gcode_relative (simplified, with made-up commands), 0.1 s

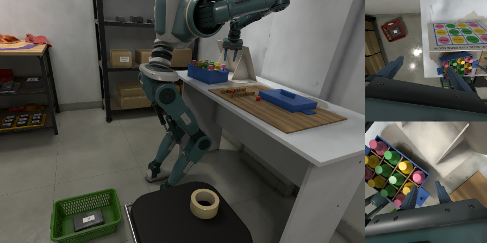R 381 10 903, 15 28 -95, 88 -48 -1, 44. L 482 351 1108, 1 0 -100, -26 -97 0, 110. Base. Camera -477 -1136 1119, 40 81 -43, 91 -41 7

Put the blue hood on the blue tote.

T1 G91 G1 X4.9 Y-26.6 Z0.0 A-1.4 B0.3 C1.9 S44.1
